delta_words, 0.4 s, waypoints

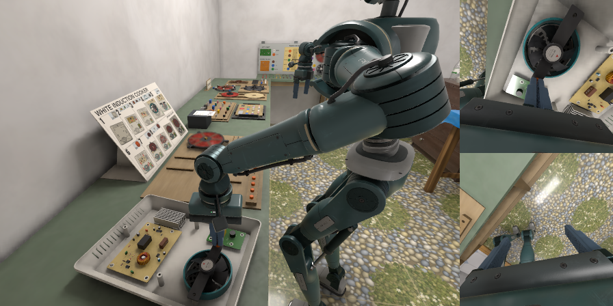R 359 293 1187, 0 100 0, 66 0 75, 110. L -33 437 388, 0 100 1, -100 0 8, 3. Base. Camera 1275, 0 47 88, 100 1 0

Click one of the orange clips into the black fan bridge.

R right 0 L down 16 near 1 tipaway 0 open 4 B500500500
